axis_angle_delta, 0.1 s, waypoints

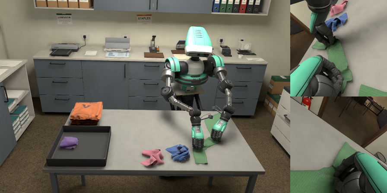R 742 -228 15, 2 9 -100, 98 -22 0, 1, tips 17 44 120, 20 59 124, 4 62 123, -13 61 122, -27 64 109. L 673 -81 14, 1 -1 -100, -53 85 -1, 0, tips 16 -49 118, 20 -58 123, 4 -60 123, -13 -60 122, -28 -62 109. Base. Camera 1927 -932 1012, -87 23 -44, 24 97 3

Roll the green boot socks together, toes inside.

right position: -0.5 0.3 -0.2; rotation: 0.55 0.82 -0.17 0.3; gripper: 0.0; thumb: 0.1 1.3 -0.6; index: 0.0 -0.9 -0.3; middle: 0.0 -0.6 -0.1; ring: 0.0 -0.2 0.0; little: 0.0 -0.3 0.0
left position: 0.0 0.0 -0.1; gripper: 0.1; thumb: 0.1 -1.0 -0.4; index: 0.0 1.0 -0.3; middle: 0.0 0.4 -0.1; ring: 0.0 0.1 0.0; little: 0.0 0.2 0.0
base: 0.0 0.0 0.0
